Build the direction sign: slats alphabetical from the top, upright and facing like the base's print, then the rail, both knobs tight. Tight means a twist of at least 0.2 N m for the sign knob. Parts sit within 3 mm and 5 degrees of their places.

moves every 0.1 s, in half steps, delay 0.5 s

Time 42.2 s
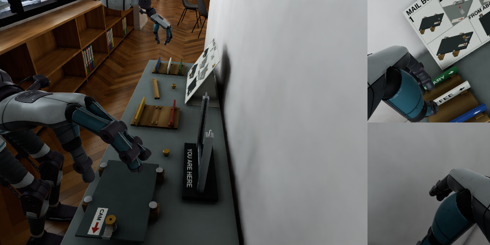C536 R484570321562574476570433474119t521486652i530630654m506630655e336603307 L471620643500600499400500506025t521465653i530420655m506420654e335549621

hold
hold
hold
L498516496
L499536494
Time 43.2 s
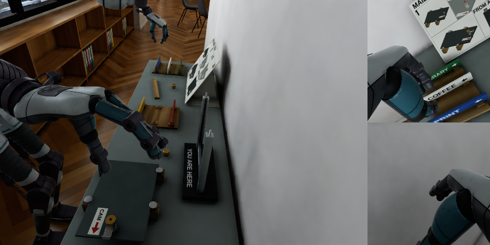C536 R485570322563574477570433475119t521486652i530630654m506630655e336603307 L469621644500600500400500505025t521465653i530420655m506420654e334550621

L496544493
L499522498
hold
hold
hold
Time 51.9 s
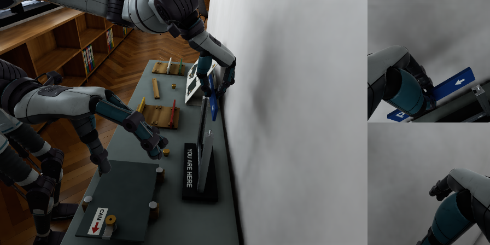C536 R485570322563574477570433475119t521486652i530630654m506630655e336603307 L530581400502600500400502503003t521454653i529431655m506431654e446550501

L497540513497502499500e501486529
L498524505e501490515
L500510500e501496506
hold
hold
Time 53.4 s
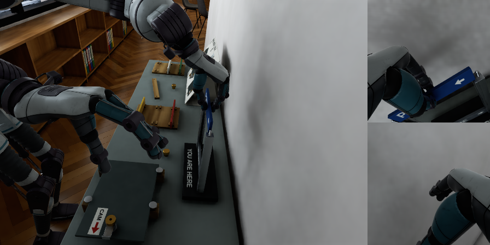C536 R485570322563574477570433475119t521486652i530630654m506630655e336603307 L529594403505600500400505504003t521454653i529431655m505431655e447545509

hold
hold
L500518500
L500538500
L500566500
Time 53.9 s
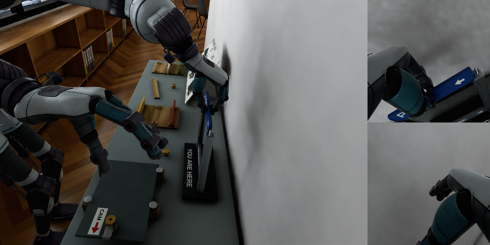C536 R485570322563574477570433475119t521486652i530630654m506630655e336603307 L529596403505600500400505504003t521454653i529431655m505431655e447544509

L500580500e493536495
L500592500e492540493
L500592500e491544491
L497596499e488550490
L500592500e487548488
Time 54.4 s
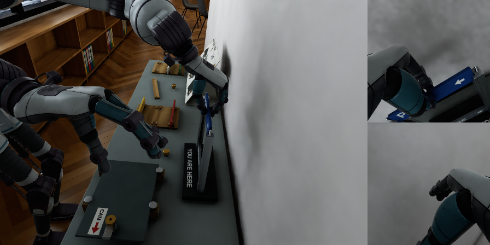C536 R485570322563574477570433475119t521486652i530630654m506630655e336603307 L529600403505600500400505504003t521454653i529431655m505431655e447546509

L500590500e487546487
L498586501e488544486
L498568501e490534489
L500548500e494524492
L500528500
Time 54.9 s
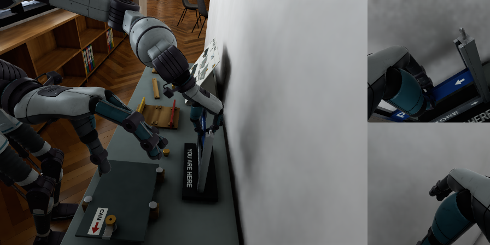C536 R485570322563574477570433475119t521486652i530630654m506630655e336603307 L529622403504600500400504504003t521455653i529431655m505431655e445557507

L500520500
L500510500
hold
hold
Lt501494498i500505498m500502499
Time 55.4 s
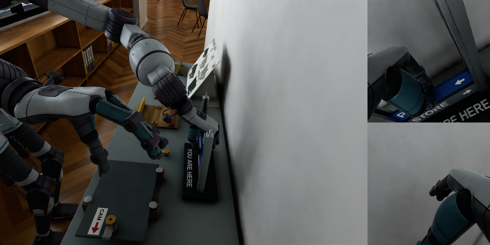C536 R485570322563574477570433475119t521486652i530630654m506630655e336603307 L529642403505600500400505504003t521455653i529431655m505431655e442567503

Lt500501500i500501500m500501500
Li500499500m500499500
Li500499500
Lt500501500i500499500m500498500
Li500499500
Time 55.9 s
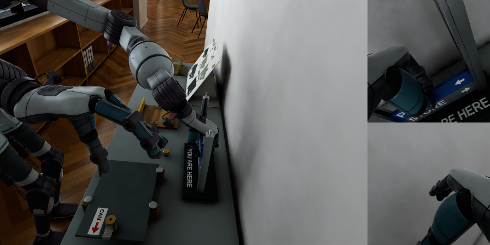C536 R485570322563574477570433475119t521486652i530630654m506630655e336603307 L529644403505600500400505504003t521455653i530431655m505431655e441568503

Lt500505500i500495500m500495500
Lt500508500i500490500m500491500
hold
Lt500503500i500495500
hold
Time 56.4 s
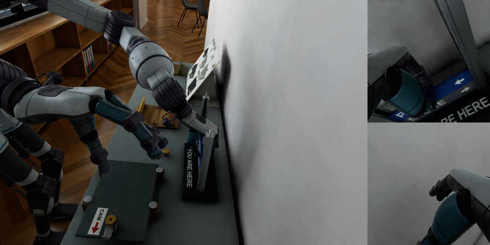C536 R485570322563574477570433475119t521486652i530630654m506630655e336603307 L529644403505600500400505504008t521457653i530429655m505429655e441568503

hold
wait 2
L500488500
L500470500
L489452501
L470442502499500498500e508474529
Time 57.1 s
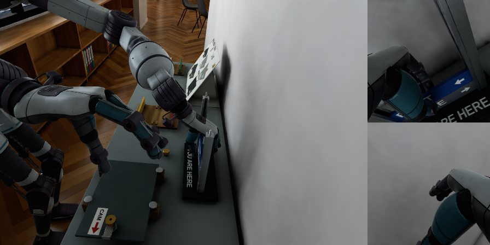C536 R485570322563574477570433475119t521486652i530630654m506630655e336603307 L529644403505600500400505504024t521464653i530420655m505420655e441568503

L442450505497500495500e505482549
L413472506495500489500e494504564
L395500517491500482500e483528578
L394506533488500477500e475538593
L412508560487500475500e466538607
L439514587486500473500e458536617
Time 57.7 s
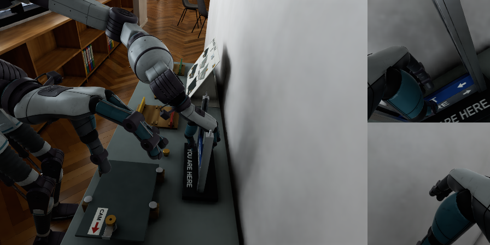C536 R485570322563574477570433475119t521486652i530630654m506630655e336603307 L525634403506600499400506504024t521464653i530420655m505420655e443564510

L467514604487502471500e449530622
L484516611489502470500e443528618
L493516611493500472500e443522609
L496516612495500476500e443514600
L500516610503500487500e452496591
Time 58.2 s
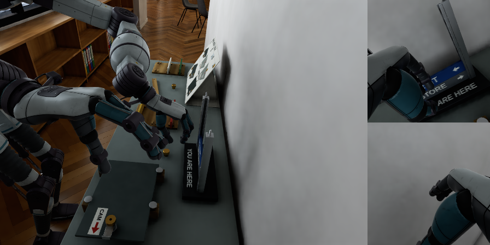C536 R485570322563574477570433475119t521486652i530630654m506630655e336603307 L502633412525596490403526503024t521464653i530420655m505420655e436572534

L502512611508500503500e465470581
L505510607513498518500e476448573
L508508608514498529500e483434564
L507508606515500535500e486426561
L506508609514500536500e486426556
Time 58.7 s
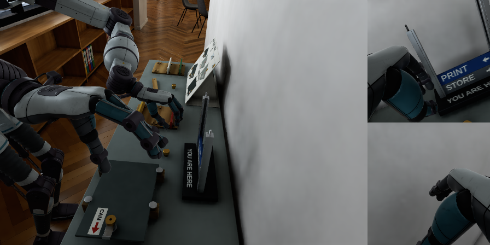C536 R485570322563574477570433475119t521486652i530630654m506630655e336603307 L500635436546587483412547501024t521464653i530420655m505420655e424576557

L505514603512500537500e488432547
L506524596509500536500e489444535
L507528575505500533500e495458521
L506528553504500530500e504468507
L505520527504500521500
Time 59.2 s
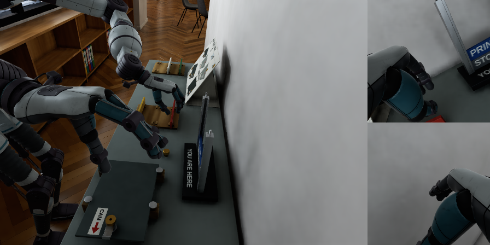C536 R485570322563574477570433475119t521486652i530630654m506630655e336603307 L500638468530595494405530505024t521464653i530420655m505420655e417560578

L504508512503500510500
hold
hold
hold
L504512498t500498500i500502499m500502499
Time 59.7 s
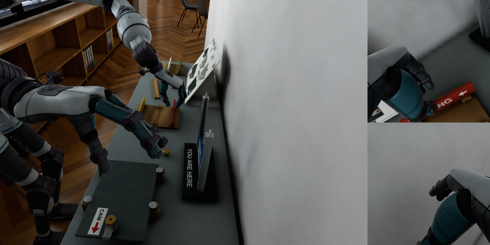C536 R485570322563574477570433475119t521486652i530630654m506630655e336603307 L500645487504600499400504506024t521464653i530420655m505420655e415551583

L505526497t501494499i500504499m501503499
L503542496t500499500i500501500m500501500
L502546499t500496499i500502499m500501499e500524491
L501542502499500498500t501494498i500504499m500503499e500520491
L500528500t501492498i500505499
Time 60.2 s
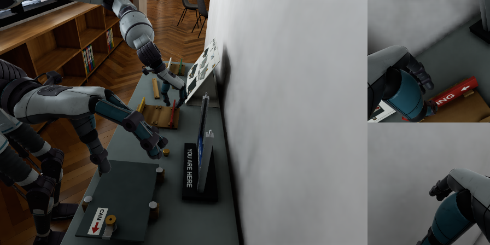C536 R485570322563574477570433475119t521486652i530630654m506630655e336603307 L501646488500600500400500506024t521464653i530420655m505420655e416551582

L500516500
L500506500t499506502i500497501m500498501
Lt499508502
Lt499506502i500498501m500500501
Lt500498501i500503501m500504501
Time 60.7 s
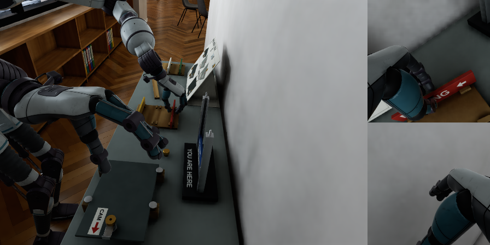C536 R485570322563574477570433475119t521486652i530630654m506630655e336603307 L501655488500600500400500506012t522457652i530425653m506424654e417556580

Lt500495500m500505500
Lt500494500i500505500m500506500
Lt500495500i500506500m500506500
Lt500496500i500506500m500506500
Lt500501500i500506500m500501500
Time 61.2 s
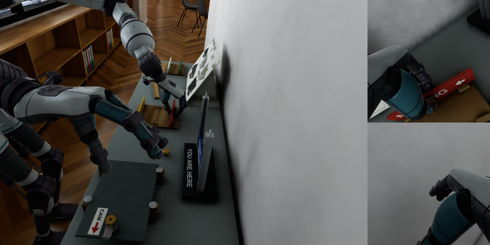C536 R485570322563574477570433475119t521486652i530630654m506630655e336603307 L501657488500600500400500506017t521461653i530423654m506423655e416557580

Lt500495498i500503498m500502498
Lt501489496i500505497m500503497
Lt502483495i500507497m500505498
Li500509497
hold
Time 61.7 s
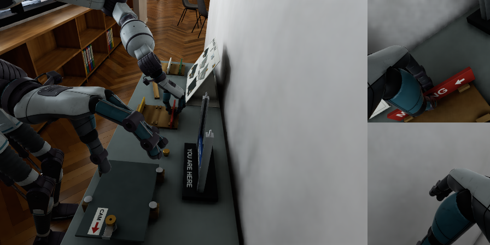C536 R485570322563574477570433475119t521486652i530630654m506630655e336603307 L501657488500600500400500506005t521456654i530431656m506431656e416556580

hold
L500480500m501505497
L500456500
L502424499e501456515
L499406498e502444517
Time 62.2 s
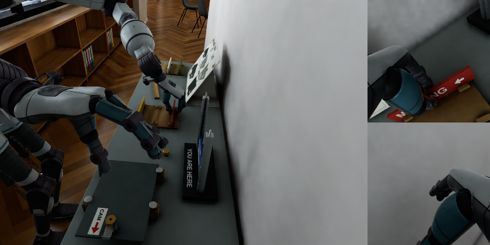C536 R485570322563574477570433475119t521486652i530630654m506630655e336603307 L501657488500600500400500506003t522454653i530431655m505431655e416557580

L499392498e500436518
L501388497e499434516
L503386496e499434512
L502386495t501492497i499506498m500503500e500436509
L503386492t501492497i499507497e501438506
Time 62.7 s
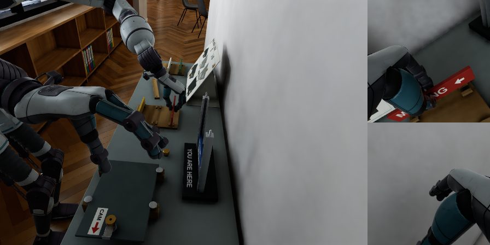C536 R485570322563574477570433475119t521486652i530630654m506630655e336603307 L501646488501600500400501506003t522454653i530431655m506431654e416549583

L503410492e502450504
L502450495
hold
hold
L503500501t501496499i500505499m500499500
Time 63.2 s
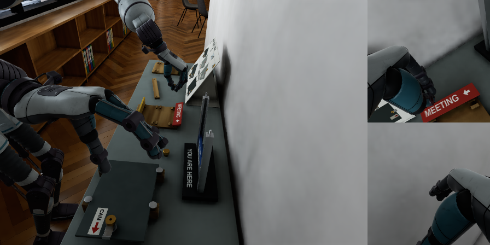C536 R485570322563574477570433475119t521486652i530630654m506630655e336603307 L502617487501600500400501506000t522448651i530434654m506436653e416533586

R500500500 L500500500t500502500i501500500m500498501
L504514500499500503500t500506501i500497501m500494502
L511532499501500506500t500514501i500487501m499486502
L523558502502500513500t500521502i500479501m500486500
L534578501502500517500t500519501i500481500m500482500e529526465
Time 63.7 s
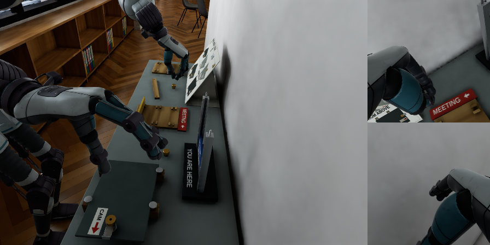C536 R485570322563574477570433475119t521486652i530630654m506630655e336603307 L502608486501600500400501506000t522448651i529434654m506436653e416530586

L539596503500500522500m500487500e536532455
L543600501500500522500e536538448
L541602502502500521500e536546444
L538604501502500521500e535552440
L531600500502500517500e528554445
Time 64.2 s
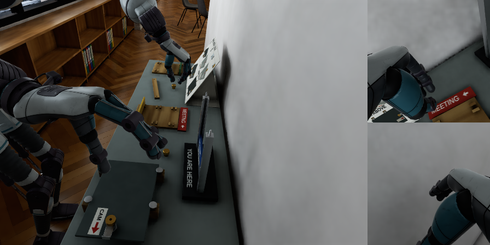C536 R484570322563574477570433475119t521486652i530630654m506630655e336603307 L505616486494600501400494506025t521465653i530418655m506422654e420534581

L522588500500500509500e517548458
L512570501499500503500e509538473
L504552503500500500500
L498530501
L498512501
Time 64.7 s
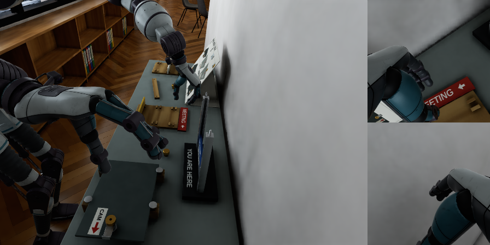C536 R485570322563574477570433475119t521486652i530630654m506630655e336603307 L514643486473596502404473506042t521473653i530411655m506411655e429546567

hold
hold
hold
hold
hold
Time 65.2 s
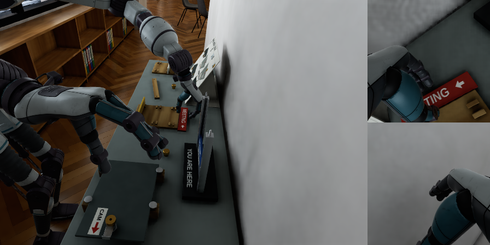C536 R485570322563574477570433475119t521486652i530630654m506630655e336603307 L516657486470595502405470507042t521473653i530411655m506411655e430552563

L500504500
L500508500
L500510500
L500510500
L500510500
L497510499
L496508500
